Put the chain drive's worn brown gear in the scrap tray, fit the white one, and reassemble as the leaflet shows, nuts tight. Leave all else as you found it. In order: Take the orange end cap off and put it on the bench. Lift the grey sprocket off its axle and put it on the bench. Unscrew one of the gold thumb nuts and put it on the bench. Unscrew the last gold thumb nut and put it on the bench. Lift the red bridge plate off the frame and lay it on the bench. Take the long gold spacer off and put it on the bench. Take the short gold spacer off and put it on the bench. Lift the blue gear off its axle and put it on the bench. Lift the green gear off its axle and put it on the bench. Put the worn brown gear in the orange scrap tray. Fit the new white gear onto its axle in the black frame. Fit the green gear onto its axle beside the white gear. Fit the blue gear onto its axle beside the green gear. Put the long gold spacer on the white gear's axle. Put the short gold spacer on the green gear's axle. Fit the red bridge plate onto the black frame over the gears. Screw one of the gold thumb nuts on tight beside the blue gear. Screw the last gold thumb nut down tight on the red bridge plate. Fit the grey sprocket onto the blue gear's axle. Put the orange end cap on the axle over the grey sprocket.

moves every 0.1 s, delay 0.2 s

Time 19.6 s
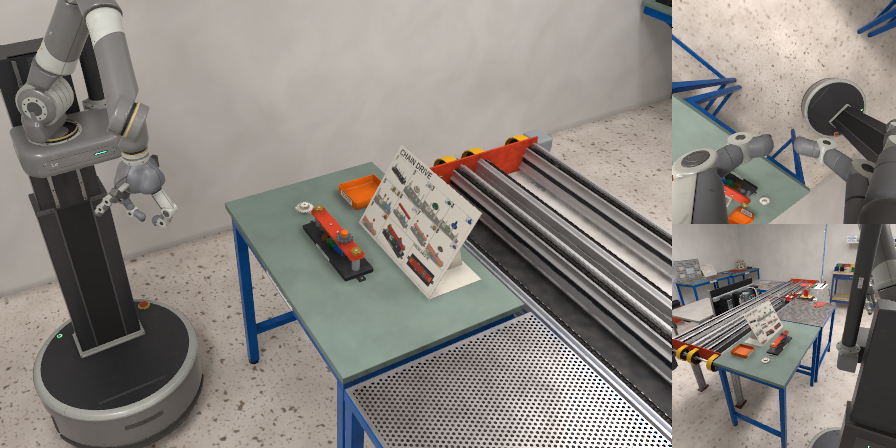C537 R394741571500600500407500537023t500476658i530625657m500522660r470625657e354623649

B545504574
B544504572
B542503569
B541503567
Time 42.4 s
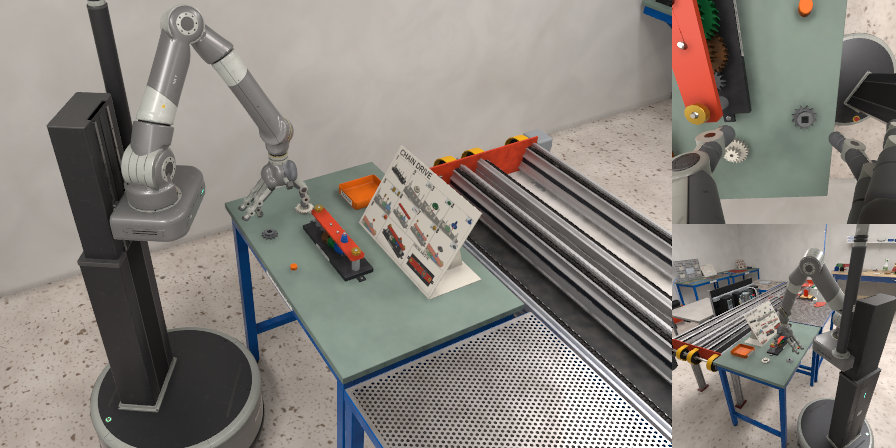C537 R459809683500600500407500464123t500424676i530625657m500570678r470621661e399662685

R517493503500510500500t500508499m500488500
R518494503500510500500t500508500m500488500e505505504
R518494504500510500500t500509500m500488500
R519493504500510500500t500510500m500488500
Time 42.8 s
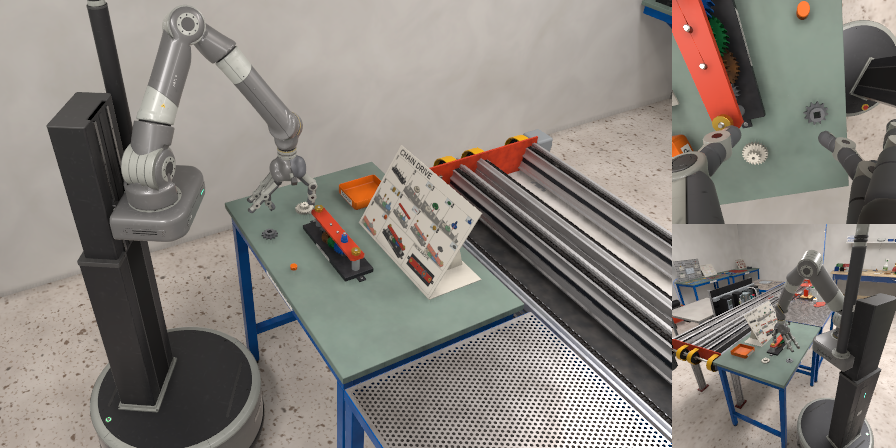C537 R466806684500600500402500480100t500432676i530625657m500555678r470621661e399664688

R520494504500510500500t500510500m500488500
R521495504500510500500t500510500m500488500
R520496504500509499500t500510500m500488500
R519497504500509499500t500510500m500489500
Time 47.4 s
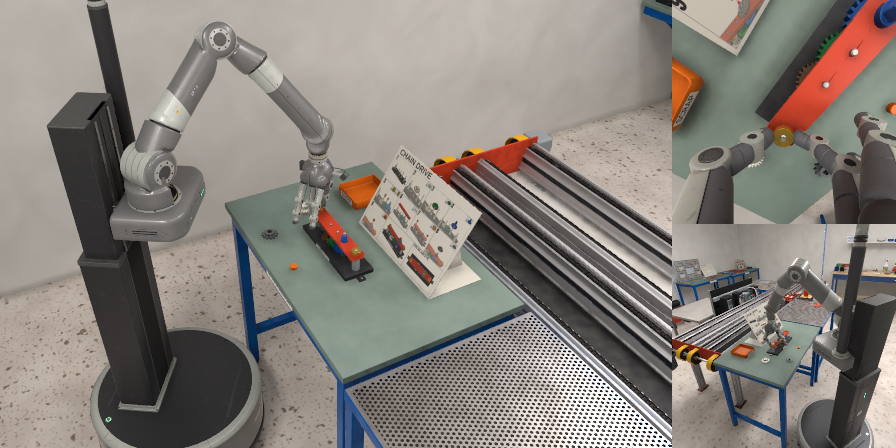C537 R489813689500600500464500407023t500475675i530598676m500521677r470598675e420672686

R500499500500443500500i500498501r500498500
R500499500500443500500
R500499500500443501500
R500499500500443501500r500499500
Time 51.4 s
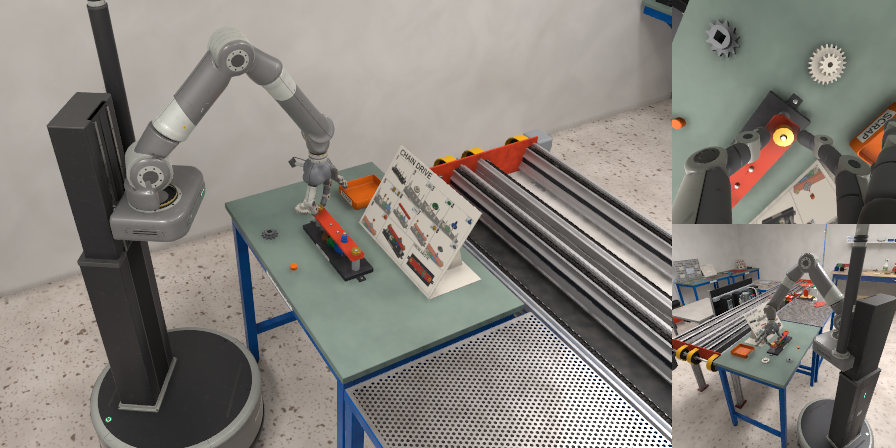C537 R489812689500600500556500583035t500470676i530624658m500528678r470624657e435667655

R500500499500557500500
R499500499500557500500
R499500500500557500500
R499500500500557500500
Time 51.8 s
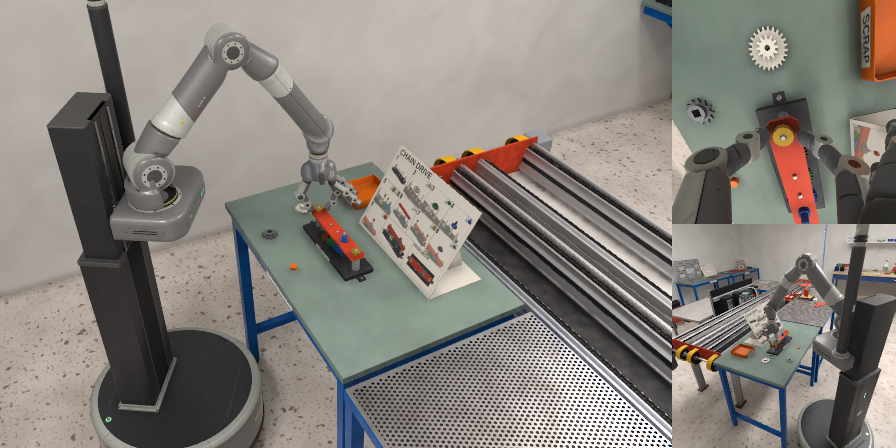C537 R489812689500600500600500509035t500470676i530624657m500528678r470624657e431667663

R500500500500557500500
R500500500500557500500
R500500500500557500500
R499500500500557500500e487506525
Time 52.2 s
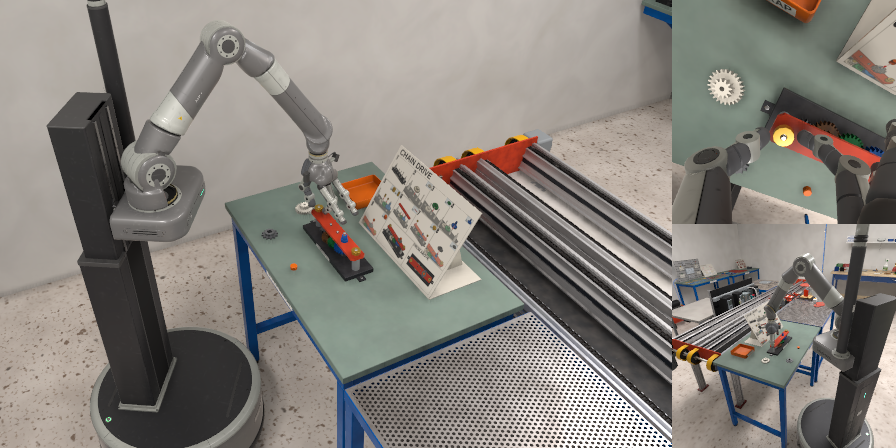C537 R489813689500600500570500429035t500470676i530624657m500528678r470624657e427668672

R499500500499557500500
R500500500499557500500
R500500500500557500500
R500500500500557499500
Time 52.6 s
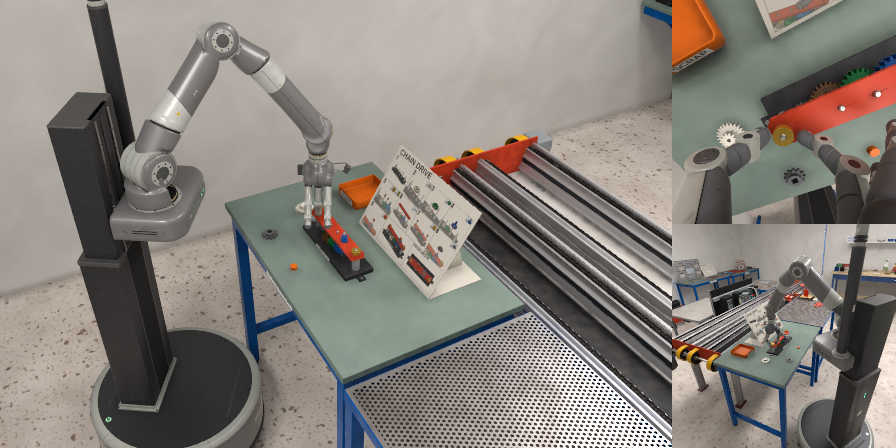C537 R488812689499600500489500401035t500470676i530624657m500528678r470624657e422671682

R499500500499557500500
R499500500499557500500t500503500m500496499
R500500500500557500500t500504500m500494499
R500500500500554500500t500504500m500495500
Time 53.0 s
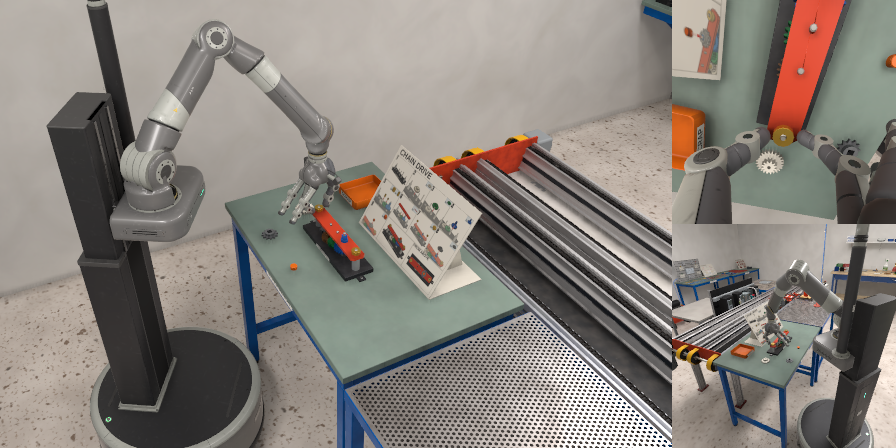C537 R488812689500600500416500446035t500470676i530624657m500528678r470624657e416676692

R500500500500535500500t500504500m500496500
Rt500504500m500496500
R500500499500501500500t500501500m500499500
Rt500505498i500498502m500492497r500498502
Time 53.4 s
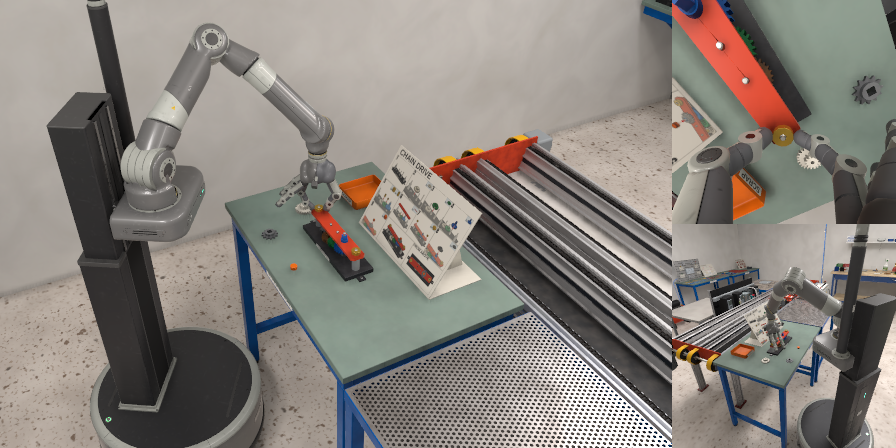C537 R488812689500600500402500517027t500473676i530624657m500523678r470624657e412682702

R500501499499497500500t500510497i500493506m500483494r500494505
R500501499500478500500t500514495i500493506m500478491r500493506
R500500499500455500500i500492506r500492506
R500500499500444500500t500514495i500492506m500479492r500492506
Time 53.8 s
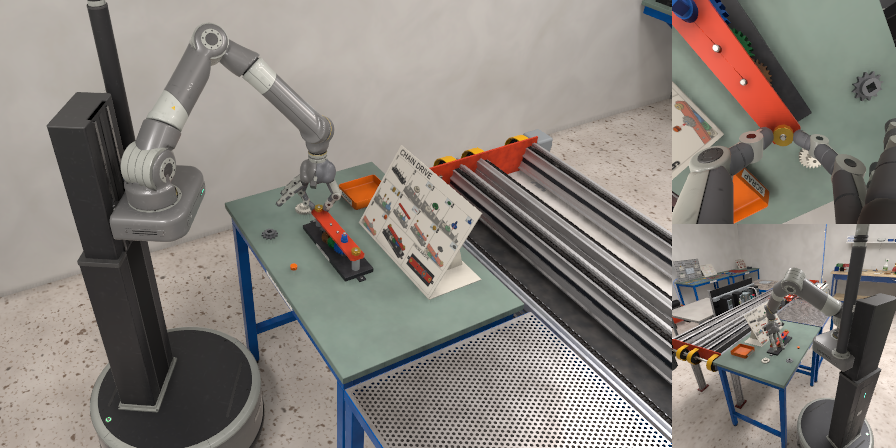C537 R488812689500600500401500517024t500474676i530622659m500521678r470623659e412682702

R500499499500443500500i500492506r500492506
R500499499500443500500i500492505r500492505
R501500499500443500500i500492505r500492505
R501500500500443500500i500492505r500492505
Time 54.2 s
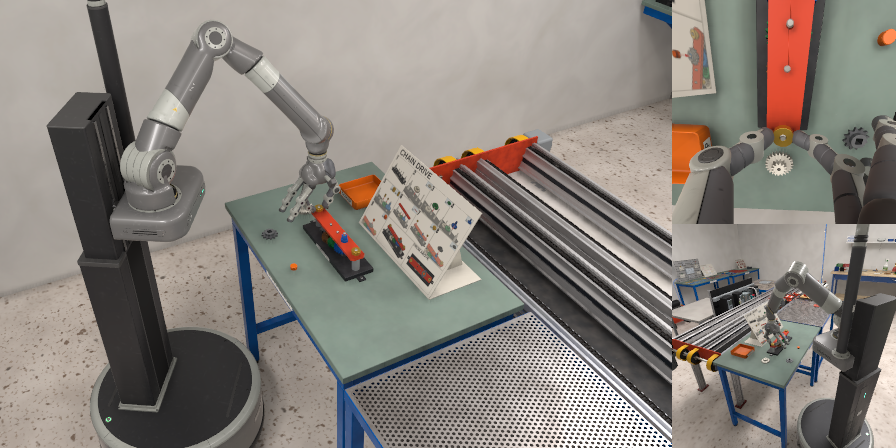C537 R488812689500600500417500443023t500475675i530613666m500520677r470613666e416676693

R501499500501443500500i500492505r500492505
R500499500501443500500i500492505r500492504
R500500500500443500500i500494503r500493504
R500500500500444500500
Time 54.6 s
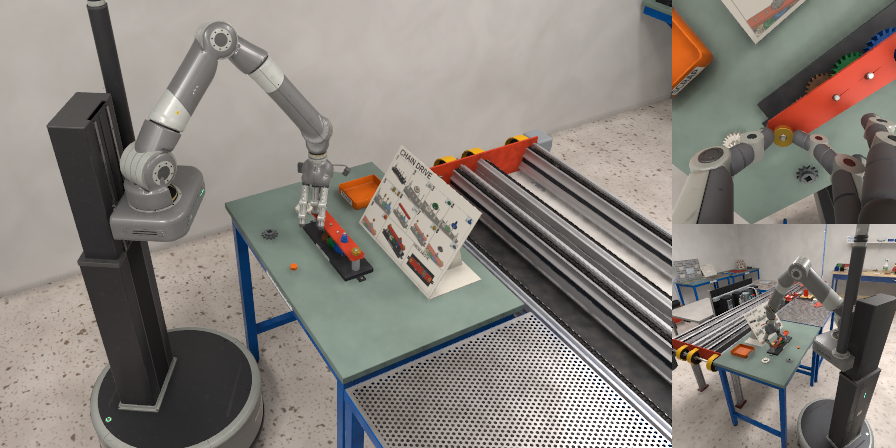C537 R488812689500600500491500400023t500475675i530603672m500521677r470603672e422671682

R500500500500444501500r500496502
R500500500500443501500i500498501r500498501
R500499501500443500500
R500499500500443500500
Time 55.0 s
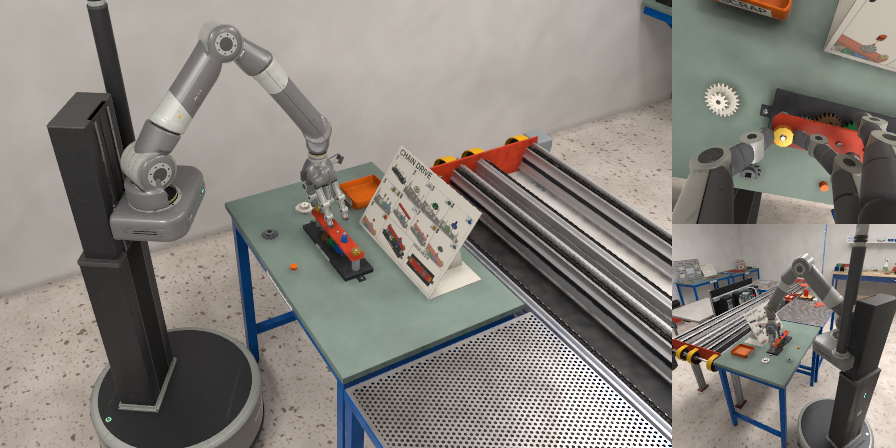C537 R489812689500600500571500429023t500475675i530597676m500521677r470597676e426668673

R500500500500443501500
R500500500500443501500
R499500500501444500500
R499500500501444500500
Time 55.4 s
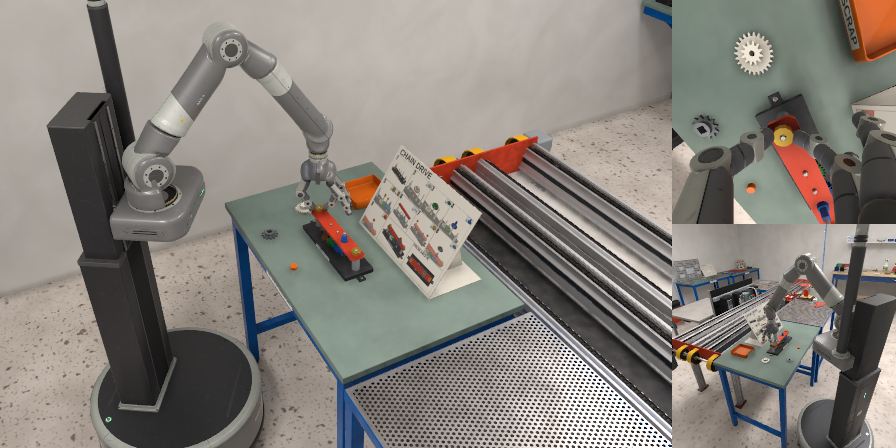C537 R489812689500600499599500510023t500475675i530596676m500521678r470596676e431667664

R499500500500443501500
R499500500499443501500
R499500500500443500500
R499500500500443500500
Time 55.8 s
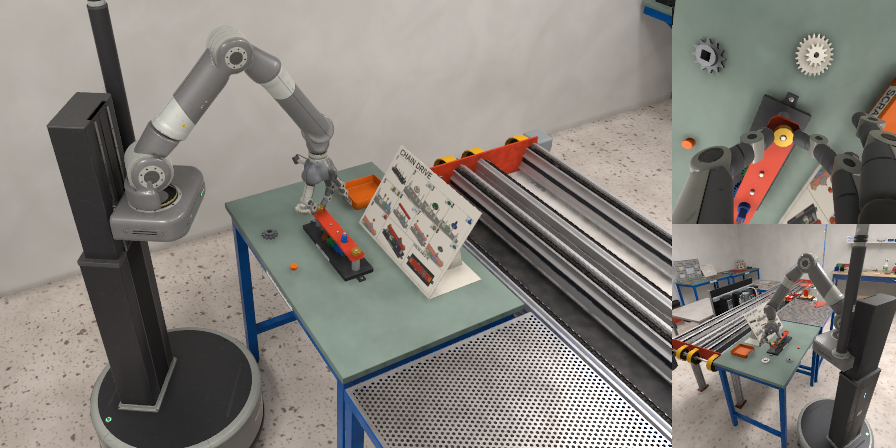C537 R489812689500600500556500583023t500475675i530595676m500521678r470596676e435667656

R499500499500443500500
R499500499500443500500
R499500499500444500500
R500500499500445500500
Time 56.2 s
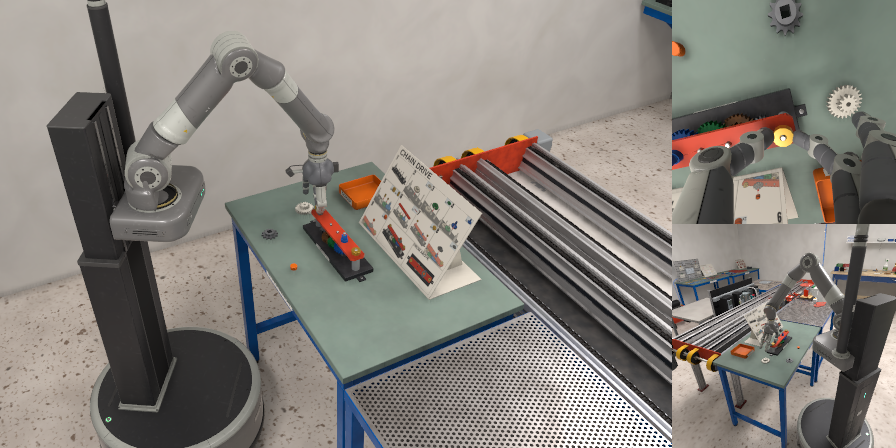C537 R488812689500600500471500596023t500475675i530595676m500521678r470596676e438669648

R500500499500445500500t500511496m500482493r500499500
R500500499500446500500t500505499m500492498
R500500499500447500500t500499500m500501500r500501500
R500499499500462500500t500498500m500502500r500501500
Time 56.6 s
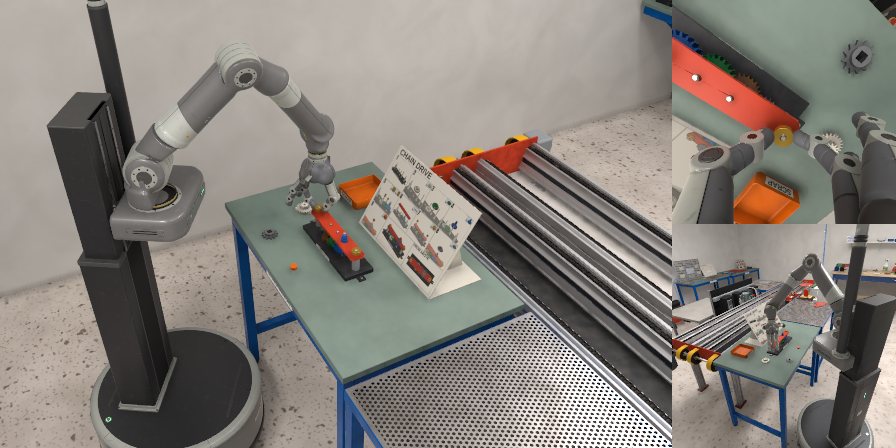C537 R488812689500600500409500541023t500475675i530595676m500521678r470595676e442671639

R500500500500484500500t500497500m500503500
Rt500497500m500503500
Rt500497500
Rt500499500i500510495m500503500r500509495
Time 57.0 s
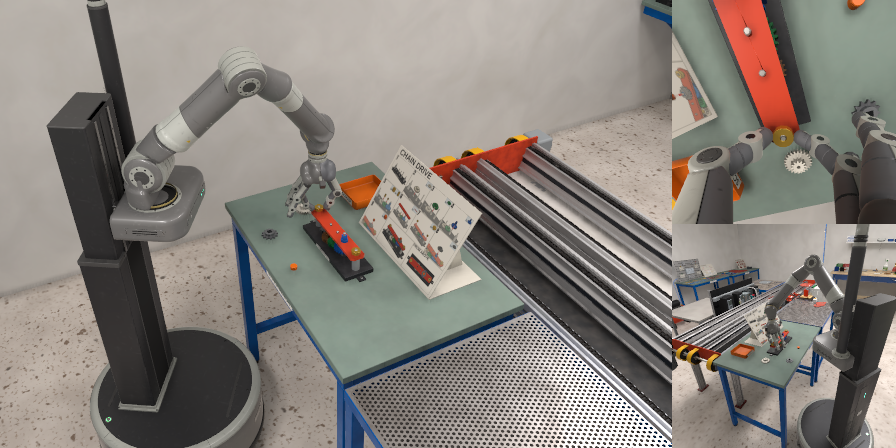C537 R488812689500600500401500487028t500473676i530595676m500523678r470596676e444673634

R500500499500517500500i500517490r500516491
R500500500500540500500i500517490m500502500r500520487
R500500501500552500500t500499500i500515490r500518487
R500499501500554500500i500514490m500501500r500513490
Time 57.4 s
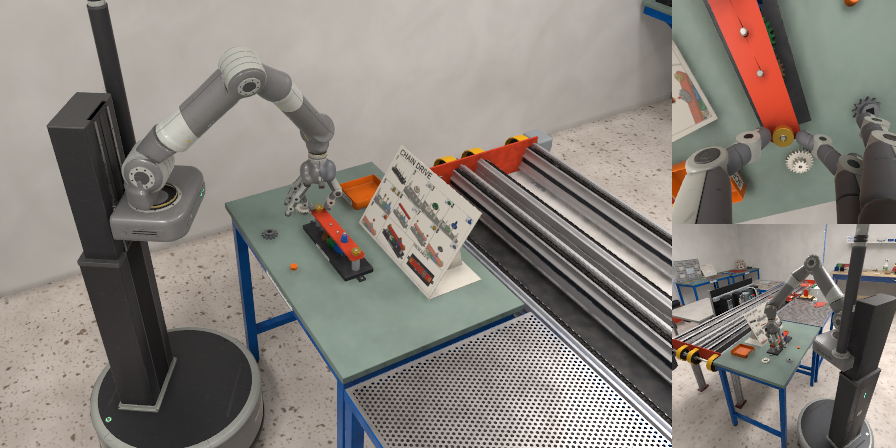C537 R488812689500600500400500497033t500470676i530604672m500527678r470604672e444673635

R500499500500554500500i500510492r500508493
R500500500500554500500i500506494r500505496
R500500500500554500500
R501499500500554500500i500503497e490495521
